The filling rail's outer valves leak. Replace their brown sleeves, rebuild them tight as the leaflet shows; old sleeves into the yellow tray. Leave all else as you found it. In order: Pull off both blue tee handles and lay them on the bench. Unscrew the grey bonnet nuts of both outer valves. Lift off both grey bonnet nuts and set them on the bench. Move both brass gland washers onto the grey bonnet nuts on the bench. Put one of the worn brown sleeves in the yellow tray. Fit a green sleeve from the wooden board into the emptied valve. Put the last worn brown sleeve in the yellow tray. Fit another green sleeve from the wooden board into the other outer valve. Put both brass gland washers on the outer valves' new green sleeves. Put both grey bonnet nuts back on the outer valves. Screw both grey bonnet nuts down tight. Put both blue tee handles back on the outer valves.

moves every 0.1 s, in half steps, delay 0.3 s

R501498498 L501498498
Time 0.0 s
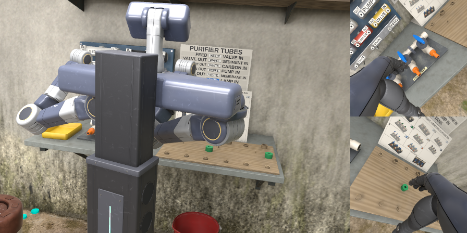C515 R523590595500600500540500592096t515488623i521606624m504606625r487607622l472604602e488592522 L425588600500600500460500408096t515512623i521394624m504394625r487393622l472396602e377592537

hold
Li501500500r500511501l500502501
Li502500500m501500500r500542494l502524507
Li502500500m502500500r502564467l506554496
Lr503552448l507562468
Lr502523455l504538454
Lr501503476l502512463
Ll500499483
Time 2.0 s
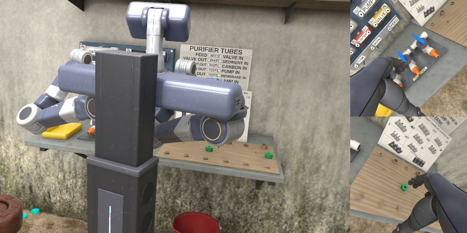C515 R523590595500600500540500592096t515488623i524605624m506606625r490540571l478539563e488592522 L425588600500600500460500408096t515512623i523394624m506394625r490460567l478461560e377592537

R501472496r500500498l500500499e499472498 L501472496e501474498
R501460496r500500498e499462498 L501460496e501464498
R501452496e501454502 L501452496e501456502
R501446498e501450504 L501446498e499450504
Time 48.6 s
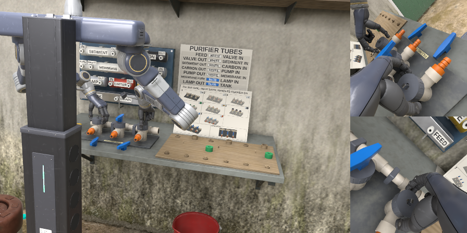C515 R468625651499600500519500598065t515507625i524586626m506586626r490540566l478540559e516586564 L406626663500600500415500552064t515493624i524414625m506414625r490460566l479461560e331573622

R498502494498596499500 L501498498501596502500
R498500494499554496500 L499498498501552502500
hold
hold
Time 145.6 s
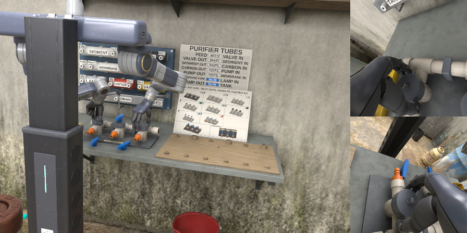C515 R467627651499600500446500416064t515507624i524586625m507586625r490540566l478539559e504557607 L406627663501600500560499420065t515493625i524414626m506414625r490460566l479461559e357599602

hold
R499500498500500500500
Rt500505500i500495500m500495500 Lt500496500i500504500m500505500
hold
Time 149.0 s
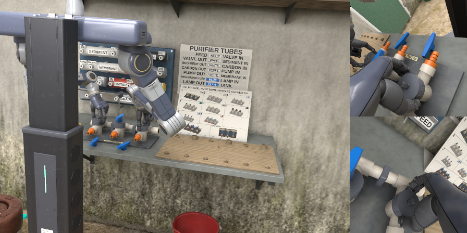C515 R468627651499600500551501586049t512514624i524579625m506578625r490543556l478542551e503595568 L406627663500600500437500577050t515486625i524422625m506422625r490458556l478459551e343570629

R499498498498522499500 L495500497500522500500t496464490m501516495r500499499
R499498498498508499500t515536490
Lt492464490
Rt517536490m498482495
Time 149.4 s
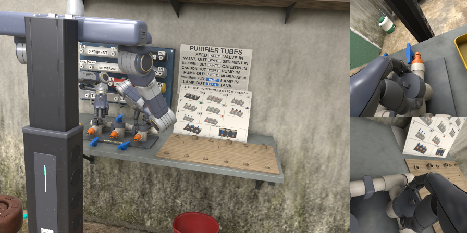C515 R468627651499600501586500552049t508515624i524578625m507579625r490543556l478542551e494595579 L407627663500600500481500598049t522486625i524422625m505424625r490458556l478459551e355564635

Lt491464490
Rt518537490i497485497 L495500497501514502500
L495500497501526502500t489464490i499518497
Rt519537489 L493500498500522500500
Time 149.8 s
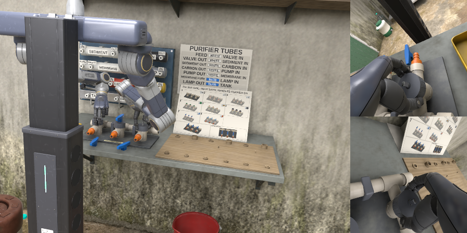C515 R468627651499600501587500550049t508515624i525578625m507579625r490543556l478542551e494594579 L407627663501600500484500599048t522486625i524422625m505424625r490457556l478459551e356564635

L493500498500512500500t486465490
Rt520537489 Lt485465489
Lt484465489
Rt517532492i497487498m498484496 Lt485469492i500516497m503513496
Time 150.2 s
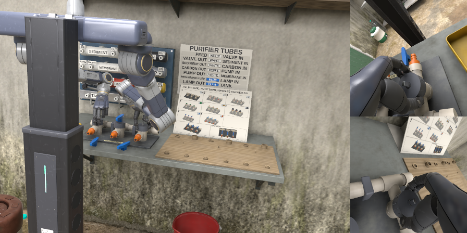C515 R468627651499600501586500550049t509515624i524578625m507579625r490543556l478542551e494594579 L407627663501600500494500600048t524485624i523421625m504424625r490457556l478459551e358563636

R498498499499502498500t508514499i498494500m499493499 L493500498501502502500t494488499i500507500m501506499
R498498499499500498500t500499500i500501500m500501500 L493500498501500502500t500501500i500499500m500499500
R499498498498496499500t500498500i500502500m501502500 L493500498500496500500t500502500i500498500m500498500
R499498498498490499500t501497500i500503500m500503500 L495498497500490500500t500503500i500497500m500497500
R499482498500472500500t501497500i500504500m500504500 L497482497502472499500t501503500i500496500m500497500e470496498
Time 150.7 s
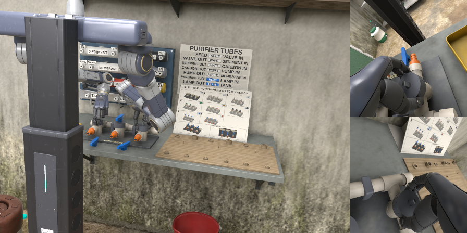C515 R468627651500600501586500551049t509514624i524578625m507579625r490543556l478542551e494595579 L407627663500600500493500600048t524486624i524421626m503424625r490457556l478459551e358563636

R499460496500452500500t503491500i500508500m500508500r500498504l500499503 L499460496502452499500t497508500i500493500m501492500r500501504l500501502
R497452490500438500500t504494500i500504500m500505500e543490475 L501444481500436500500t494505500i500496500m502493500l501502505
R494456487499430498500t504497500m499502500r500498507l501498506e549488469 L505444461500428500500t493503500m503495500r500502507
R489466478499426498500t503501500e544492460 L508460435500426500500t495499500m502499500l500501503
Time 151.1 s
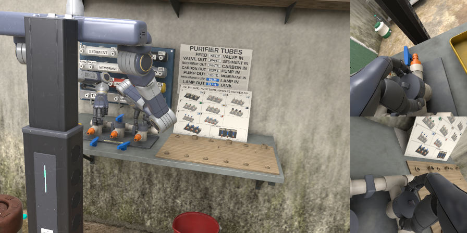C515 R467625651500600500579500561056t509511624i524582625m507582626r490543556l478542551e496595577 L406626663500600500482500598056t524489625i524418626m503420626r490457556l478459551e354563635

R484478469500426500500t502502500r500500504l500500503e542492452 L511482413500424500500t497499500r500500503l500500502
R481488464500426500500r500500502l500500502 L514496400500428500500r500500502l500500502
R478492461498424501500r500500502l500500502 L516502393499432498500r500500502
R477496459498424501500r500500502 L515516404499444498500l500500502
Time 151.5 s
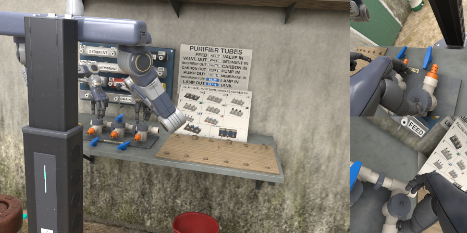C515 R466616649501600500538500593066t513505624i524586625m506587626r490540562l479540557e506593570 L407615655499600501434499576066t517494625i524413626m506413626r490459562l479461556e336568627

R477498459500424500500e548466471 L512532423499458498500r500500502e481548416
R475500457501422502500 L510540451499472498500
R474500454498422501500 L505542475500486500500
R472504450498424501500 L501532489498494501500
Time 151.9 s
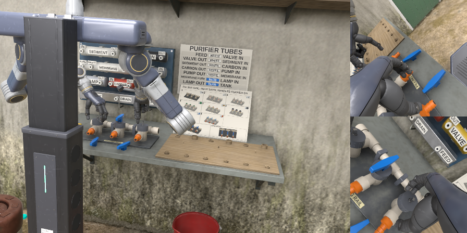C515 R461614640501600500480500598065t515507624i524586625m506587626r490541565l478540559e515590559 L410617633499600501406499534065t516493625i524414626m506413626r490459565l478461558e324583605

R470508448498424501500
R467520447498426501500
R468534449498430501500
R478544463500448500500
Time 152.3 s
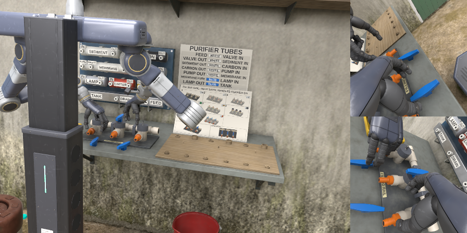C515 R455614630500600501428500570065t515507624i524586625m506587626r490541566l478540559e524581556 L412625626500600500402500520065t516493625i524414626m506413626r490459566l478461559e323589595

R489544478500468500500
R495530489498482501500
R499512496
hold
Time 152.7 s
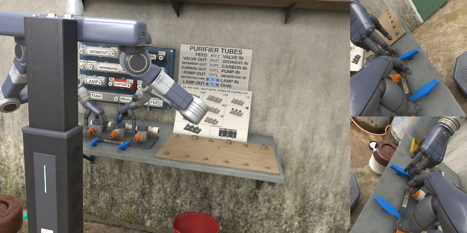C515 R449621620500600501404500527065t515507624i524586625m506587626r490541566l478540559e526578559 L412625626500600500402500520065t516493625i524414626m506413626r490459566l478461559e323589594

hold
R501522498500532500500t500503501i499498500m500498500 L501524496500490500500t499499500m501502500
R501544496502558499500t500511501i499490500m500490500 L500546494502482499500t499491500i500509500m501510500
R498552494502540499500t500513500i500488500m500488500e481528449 L500556492502488499500t499489500i500511500m500512500
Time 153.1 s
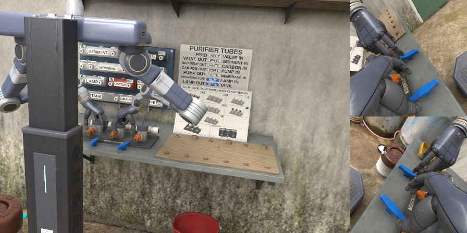C515 R448625619500600500402500519065t515507624i524586625m506587626r490541566l478540559e525579560 L412625626500600500402500520065t516493625i524414626m506413626r490459566l478461559e323589595

R499556496i500488500m500488500e488514481 L498558494t500489500i500511500m500512500
R500552500500502500500t500503500i500495500m500494500e491510492 L500550500t500491500m500506500
R501538502t500502500i500497500m500496500 L501534502t500497500i500505500m500504500
R500518500t500503500 L500516500t500497500
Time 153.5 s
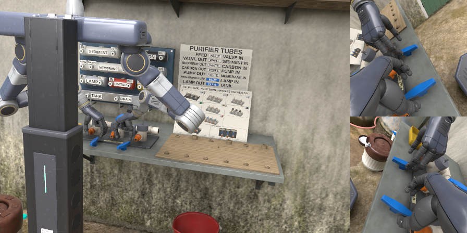C515 R449633619500600500411500545048t515515625i524578626m506579626r490541566l478540559e522584550 L412634625500600500401500511051t515487625i524421626m507422626r490459566l478461559e324592588

Rt501502499i500498499m500498499 L499504496t500498499i500503499m500502499
Rt501508498i500495499m500495498r500500499l500500499 Lt501493499i500505499m500504499r500500498l501500499
Rt500501500i500500501m501500500r500499500l500499500 L499498498t500499500i500501500m500499500r500501500l501500501
Rt500502501i500498501m500497501 Lt500498500i500503500m500503500
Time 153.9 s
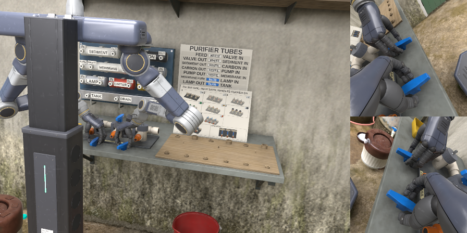C515 R449642619500600500411500546037t515520625i524572626m506572626r490541566l478540559e520586549 L412642626500600500401500511036t515480625i524428626m506429626r490459566l478461559e325593586

Rt500502501i500496500m500497501r500500501 Lt500497500i500504500m500504500r500500501l500500501
Ri500493499m500495500 Lt500496500
Rt500505500i500494500m500494500 Lt500496500i500504500m500504500
Rt500505500i500495500m500495500 Lt500496500i500504500m500504500
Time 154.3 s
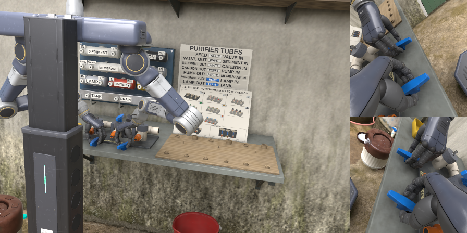C515 R449642619500600500411500546031t515523624i524570626m506570625r490540565l478539559e520586549 L412642625500600500401500511031t515476624i524431625m506430625r490460566l479461560e325593586

Ri500495500m500495500 Lt500496500i500504500m500504500
Rt500504500i500494500m500494500 Lt500496500i500504500m500504500
Rt500501500i500499500m500499500 Lt500501500i500502500m500502500
Rt501513496i499495498m500495497r500500499l501501499 Lt500490497i499504498m500504498r500500499l500500499
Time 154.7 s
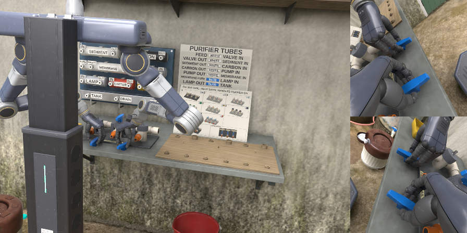C515 R449642619500600500411500546019t515528624i524562626m506563626r490540566l478539559e520586549 L412642625500600500401500511020t515471624i524436625m506436625r490460566l479461560e325593586

Rt502525491i498490496m499491495r500500497l501501498 Lt502478492i498509496m499509495r500500497l500500497
R499496498t503532487i497485494m499486493l501501497 L499496498t503469487i498513495m499513494l501500497
R499476498t503529488r500500497 L499476498t503471488r500500497
R499450498t503530488i497484494m499485493r500500497l500500498 L499450498i498514495r500500497l501499498
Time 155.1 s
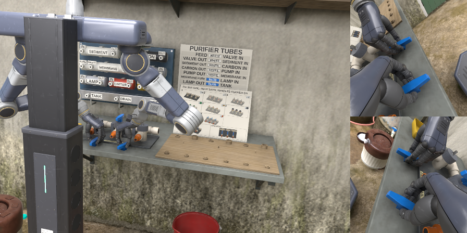C515 R449642619500600500411500546016t515529625i524560626m506561626r490540566l478539559e520586549 L412642625500600500401500511017t515471624i524439625m506438625r490460566l479461560e325593586

R499424498500496500500r500500497l500500498 L499424498500502500500t503473489m499513494l500500498
R502406501500490500500r500500497l500500498 L499404502500504500500r500500497l500500498
R511398516500482500500 L498394520500508500500r500500497l500500498
R521400534500476500500r500501497l500501498 L493398540498512501500e498454584
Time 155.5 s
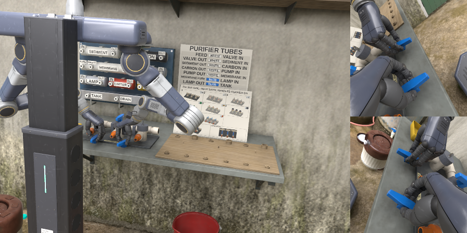C515 R449636619500600500411500546014t515532624i523560626m506560625r490540562l479540556e522585549 L412636626500600500401500511014t515467623i523439625m506439625r491460562l479461556e324592587

R535424562500472500500 L490426572498514501500r499499497l500499498e504446589
R549456586500472500500 L486458598500514500500e512450580
R552480589500474500500r500501498l500501498 L485480605500512500500e518456566
R550494583500478500500 L488494598500510500500t502473489r500499499l500499498e521462554
